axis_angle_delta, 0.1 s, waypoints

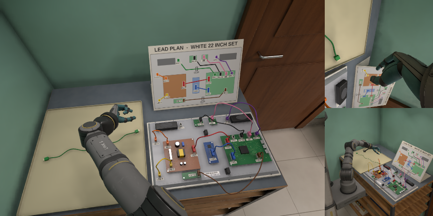R 589 238 988, 25 -76 -60, 95 31 0, 12, tips 13 22 104, 13 56 105, 5 37 63. Base. Camera 161 167 1601, 58 -7 -81, -12 -99 0

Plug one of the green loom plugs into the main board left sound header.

position: -0.1 0.4 -10.2; rotation: 0.65 0.31 -0.69 0.4; thumb: 0.0 0.0 0.0; index: 0.0 0.0 0.0; middle: 0.0 0.0 0.0
base: 0.1 0.0 0.0
